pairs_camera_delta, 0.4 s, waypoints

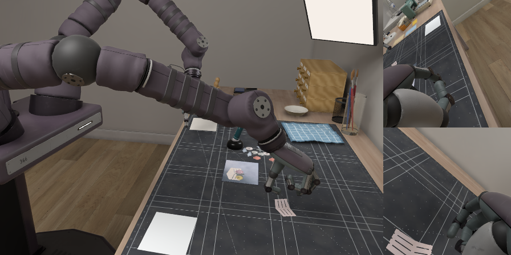R 235 166 809, -2 93 37, 100 5 -7, 19, tips 15 17 122, 15 67 123, 7 35 80, -9 32 70, -22 32 63. L -12 -38 1265, -2 93 37, -2 -37 93, 0, tips 32 -82 98, 22 -121 137, 5 -32 67, -9 -30 61, -22 -31 56. Camera 509, 2 -93 -37

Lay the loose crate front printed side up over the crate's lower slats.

R: position x=+2 y=+22 z=+57 rotation rx=+0.1 ry=-1.8 rz=-0.7 grip=-1 thumb thumb_x=+0 thumb_y=+0 thumb_z=+0 index index_x=-1 index_y=-3 index_z=-1 middle middle_x=+0 middle_y=+0 middle_z=-1 ring ring_x=+0 ring_y=+0 ring_z=+0 little little_x=+0 little_y=+0 little_z=+0 | L: position x=+0 y=+0 z=+0 thumb thumb_x=+0 thumb_y=+0 thumb_z=+0 middle middle_x=+0 middle_y=+0 middle_z=+0 little little_x=+0 little_y=+0 little_z=+0
